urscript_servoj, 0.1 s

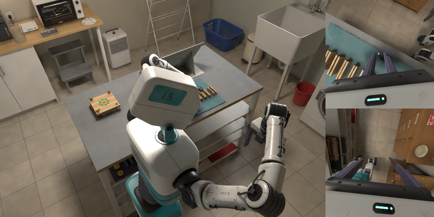R joints -15 138 46 101 140 -98 41, 359 -254 1239, 0 0 -100, 0 -100 0, 128. L joints -54 137 13 90 -32 34 123, 516 351 887, 18 -25 -95, -81 -59 0, 30. Torso joints 388. Base. Camera -256 -568 2132, 34 61 -72, 86 -52 -4
servoj([-0.2696, 2.4105, 0.8020, 1.7570, 2.4401, -1.7101, 0.7166]) # right
rq_move(0) # right
servoj([-0.9422, 2.3840, 0.2335, 1.5650, -0.5631, 0.5978, 2.1473]) # left
rq_move(196) # left
set_torso([0.388])
set_base([0.000, 0.000, 0.0000])

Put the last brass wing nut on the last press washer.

servoj([-0.9499, 2.3849, 0.2362, 1.5606, -0.5615, 0.5970, 2.1449]) # left
rq_move(255) # left
set_base([0.000, 0.000, 0.0001])
